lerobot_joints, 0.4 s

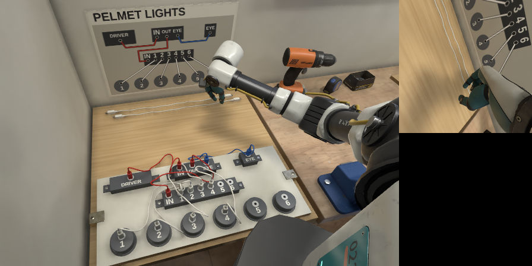R joints 8 49 87 30 -79 14, 401 -581 77, -33 -14 -93, 89 -37 -27, 10, tips 15 29 124, 15 65 126, 6 43 74, -10 40 66, -22 39 59. Torso joints 455. Base. Camera 170 93 677, 27 -61 -74, -89 -45 4
{"j1.pos": 8.1, "j2.pos": 49.4, "j3.pos": 87.2, "j4.pos": 30.0, "j5.pos": -79.4, "j6.pos": 14.2, "grip.pos": 10, "thumb_x.pos": 14.5, "thumb_y.pos": 29.2, "thumb_z.pos": 123.8, "index_x.pos": 15.1, "index_y.pos": 64.8, "index_z.pos": 125.6, "middle_x.pos": 5.9, "middle_y.pos": 43.1, "middle_z.pos": 73.7, "ring_x.pos": -9.5, "ring_y.pos": 39.7, "ring_z.pos": 65.7, "little_x.pos": -21.7, "little_y.pos": 39.0, "little_z.pos": 59.1, "t1.pos": 455.4, "forward.pos": 0.0, "left.pos": 0.0, "turn_left.pos": 0.0}

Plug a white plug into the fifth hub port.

{"j1.pos": 9.3, "j2.pos": 44.4, "j3.pos": 79.2, "j4.pos": 8.0, "j5.pos": -75.6, "j6.pos": 20.1, "grip.pos": 10, "thumb_x.pos": 14.8, "thumb_y.pos": 29.0, "thumb_z.pos": 124.0, "index_x.pos": 14.4, "index_y.pos": 64.6, "index_z.pos": 125.0, "middle_x.pos": 5.8, "middle_y.pos": 43.4, "middle_z.pos": 73.6, "ring_x.pos": -9.6, "ring_y.pos": 40.1, "ring_z.pos": 65.4, "little_x.pos": -21.5, "little_y.pos": 39.0, "little_z.pos": 58.8, "t1.pos": 455.4, "forward.pos": 0.0, "left.pos": 0.0, "turn_left.pos": 0.0}
